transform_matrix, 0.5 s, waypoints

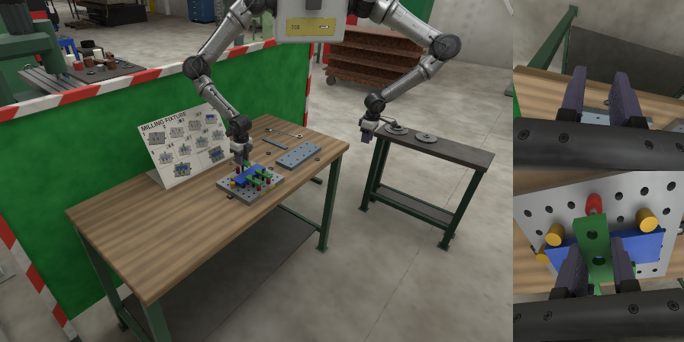R 340 -305 991, 0 0 -100, -73 68 0, 27. L 249 280 1040, 0 0 -100, 79 -62 0, 28. Base. Camera 1514 -259 1739, -82 1 -57, 2 100 -1
right matrix: -0.680 -0.733 0.000 0.340 -0.733 0.680 0.002 -0.305 -0.001 0.001 -1.000 0.991; gripper: 0.027
left matrix: 0.615 0.788 -0.003 0.249 0.788 -0.615 0.002 0.280 -0.001 -0.004 -1.000 1.040; gripper: 0.028
base: 0.000 0.000 0.000

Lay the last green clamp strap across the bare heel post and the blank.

right matrix: -0.687 -0.727 0.000 0.340 -0.727 0.687 0.002 -0.305 -0.001 0.001 -1.000 0.986; gripper: 0.000
left matrix: 0.615 0.788 -0.003 0.249 0.788 -0.615 0.001 0.279 -0.001 -0.003 -1.000 1.040
